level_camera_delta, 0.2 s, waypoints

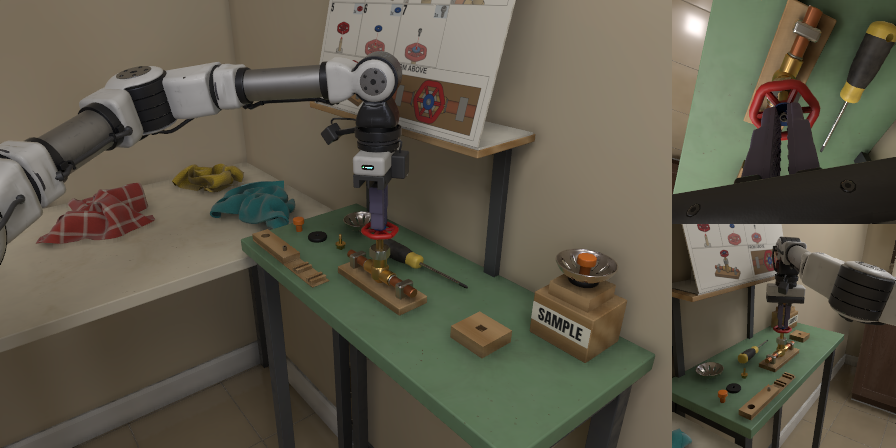R 55 357 775, 1 100 0, 34 0 94, 7. Camera 485, -2 42 91, 100 4 0

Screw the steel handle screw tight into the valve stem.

R500500500500516500493
